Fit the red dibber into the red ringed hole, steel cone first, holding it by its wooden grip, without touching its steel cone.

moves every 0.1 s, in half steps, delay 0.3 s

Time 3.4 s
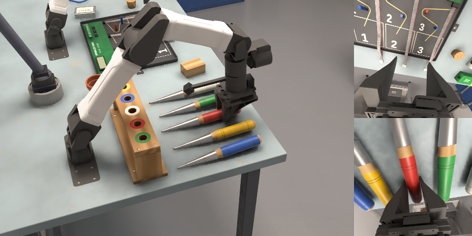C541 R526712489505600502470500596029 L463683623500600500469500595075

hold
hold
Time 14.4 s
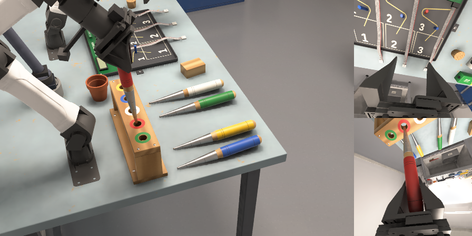C541 R471643456567575501498500600027 L463683623500600500469500595075

R518548501500502502500
R516542501500502500500
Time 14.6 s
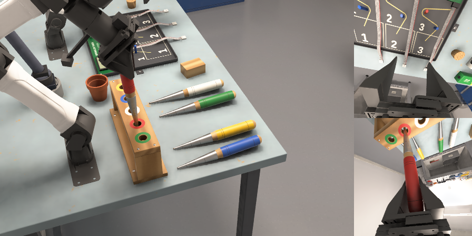C541 R472647456566576501498500600027 L463683623500600500469500595075

R514536501
R510528499500500498500
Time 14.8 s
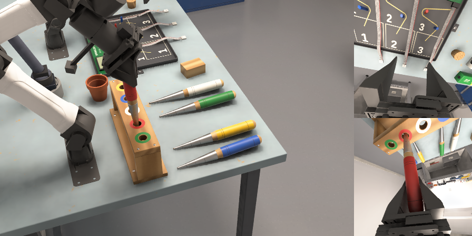C541 R473654456563577502498500600027 L463683623500600500469500595075

R508520501
R508512501
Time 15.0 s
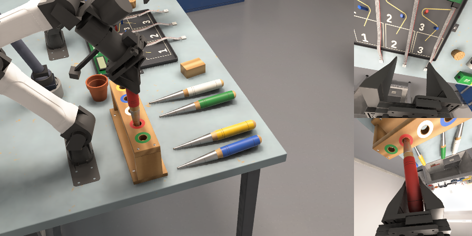C541 R474658456562578501498500600027 L463683623500600500469500595075

R508506501
hold
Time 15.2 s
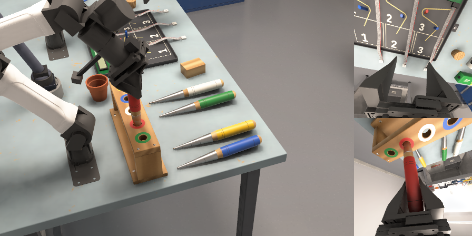C541 R474661456562578501498500600027 L463683623500600500469500595075

hold
R500500500500500500500
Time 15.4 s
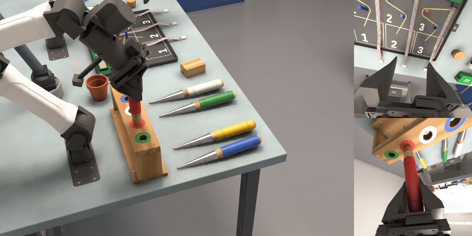C541 R474663456562579501498501600027 L463683623500600500469500595075

hold
hold
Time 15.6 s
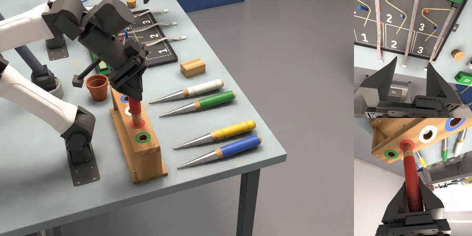C541 R475663456562578500498501600027 L463683623500600500469500595075

hold
R500500500
hold
hold
hold
R500500500500500500539
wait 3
R500496500
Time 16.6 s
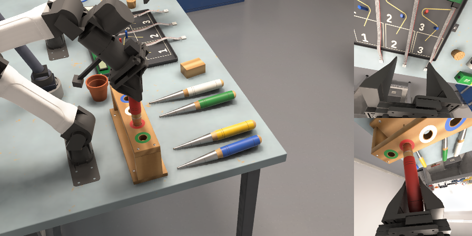C541 R475663456562578500498501600033 L463683623500600500469500595075

R502478500502500496500
R504456500502500494500
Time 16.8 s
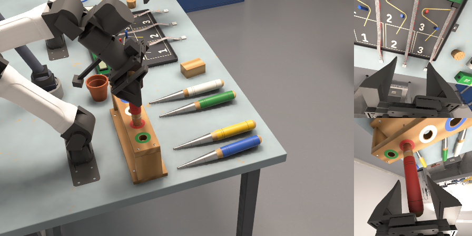C541 R475663456562578500498501600066 L463683623500600500469500595075

R504434500501500492500
R504418500501498490500
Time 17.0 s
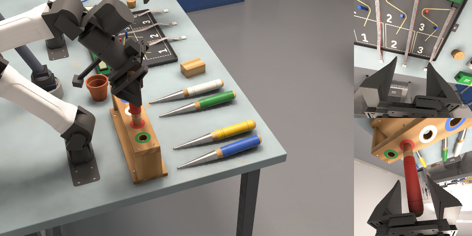C541 R475663456562578500498501600066 L463683623500600500469500595075

R504410502501500490500
R504406504501500490500
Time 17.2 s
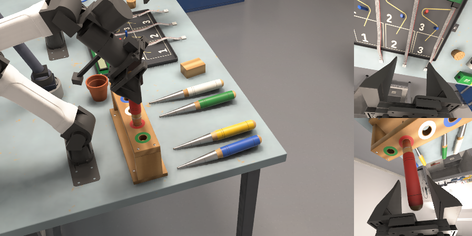C541 R475660456564577501499500600066 L463683623500600500469500595075

R502414502501500492500
R500426500500500494500
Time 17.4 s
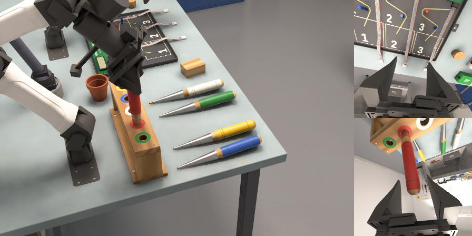C541 R475652456566575501499500600066 L463683623500600500469500595075

R498442500500498496500
R498458500500498496500
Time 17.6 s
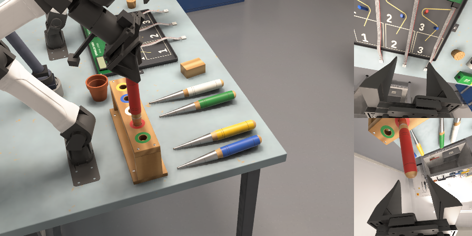C541 R476643456569572501499500600066 L463683623500600500469500595075

R498476500
hold
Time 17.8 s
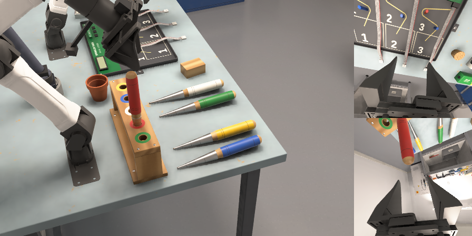C541 R476638456570571501499500600066 L463683623500600500469500595075

hold
R500500502
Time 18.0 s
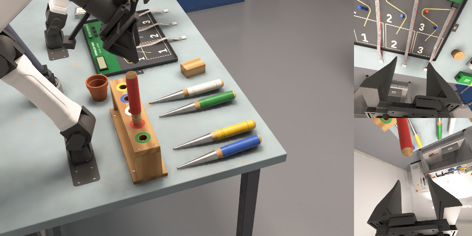C541 R476632456572570502498500600066 L463683623500600500469500595075

R500500502500500500500
hold
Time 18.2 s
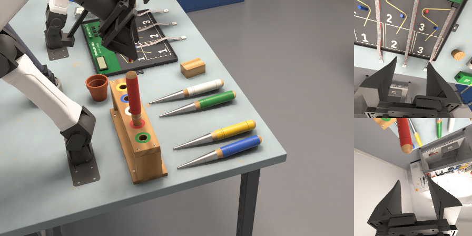C541 R476631456572570502498500600066 L463683623500600500469500595075

hold
hold
hold
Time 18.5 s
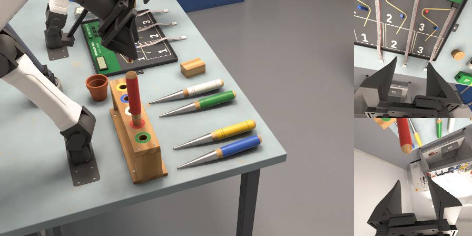C541 R476630456572569502498500600066 L463683623500600500469500595075

hold
hold
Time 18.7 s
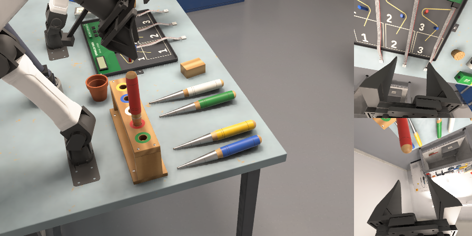C541 R476630456572569502498500600066 L463683623500600500469500595075

hold
hold
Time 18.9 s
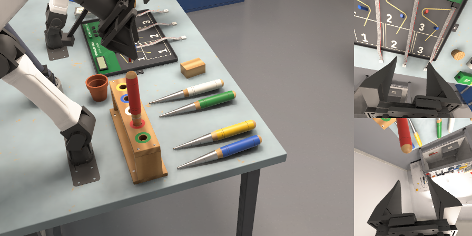C541 R476630456572569502498500600066 L463683623500600500469500595075

hold
hold
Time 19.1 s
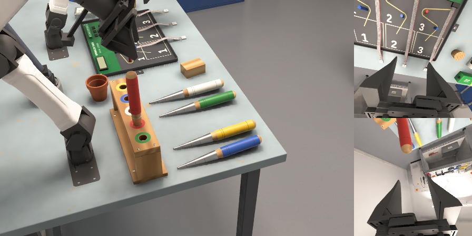C541 R476630456572569502498500600066 L463683623500600500469500595075

hold
hold
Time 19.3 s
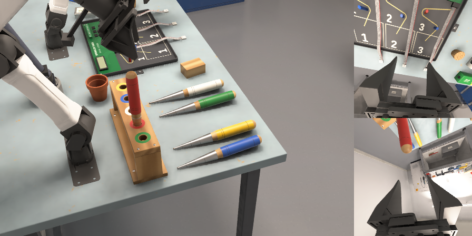C541 R476630456572569502498500600066 L463683623500600500469500595075

done
